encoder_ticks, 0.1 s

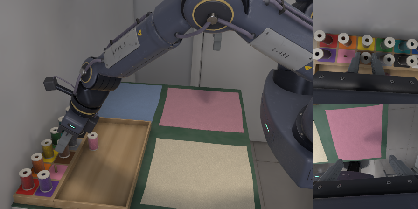R joints -18 2 -7 126 -23 58 25, 315 -202 221, 0 0 -100, 0 -100 0, 110. L joints 3 58 8 78 -64 27 48, 678 172 66, 50 0 -87, 0 -100 0, 25. Torso joints 542. Base. Camera 365 810 570, 11 -86 -50, -99 -13 1
1841,2076,1970,3483,1785,2705,2332,110,2081,2706,2139,2930,1322,2351,2595,25,542,0,0,2048

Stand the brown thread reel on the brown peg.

1841,2076,1970,3483,1785,2705,2332,110,2078,2716,2129,2929,1315,2340,2607,22,542,0,0,2048
